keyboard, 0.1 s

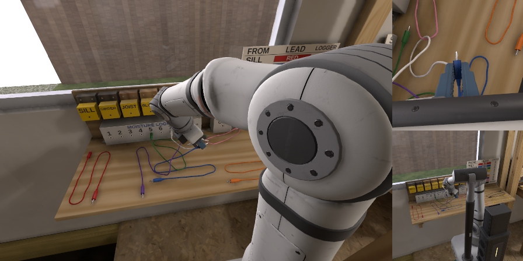R 17 418 460, 42 87 26, 53 0 -85, 11. Base. Head -9 38. Camera 514, 0 61 79, 100 0 0

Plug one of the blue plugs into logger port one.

> a23 r13 s5 q5 x11
